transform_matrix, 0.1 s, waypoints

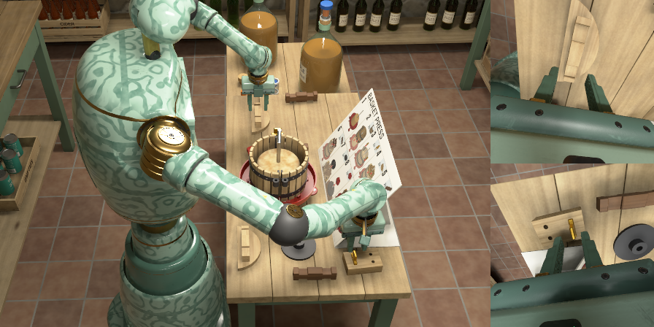R 534 -299 95, 0 0 -100, -100 7 0, 28. L 392 363 85, 0 1 -100, 99 -17 0, 43. Base. Camera 69 -1198 1366, 12 70 -70, 98 -18 -1
right matrix: -0.068 -0.998 -0.003 0.534 -0.998 0.068 0.003 -0.299 -0.003 0.003 -1.000 0.095; gripper: 0.028
left matrix: 0.166 0.986 0.003 0.392 0.986 -0.166 0.008 0.363 0.008 0.002 -1.000 0.085; gripper: 0.043
base: 0.000 0.000 0.000

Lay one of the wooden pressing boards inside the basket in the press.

right matrix: -0.069 -0.998 -0.001 0.533 -0.998 0.069 0.003 -0.296 -0.003 0.002 -1.000 0.066
left matrix: 0.157 0.988 0.004 0.392 0.988 -0.157 0.011 0.363 0.011 0.002 -1.000 0.085
base: 0.000 0.000 -0.001
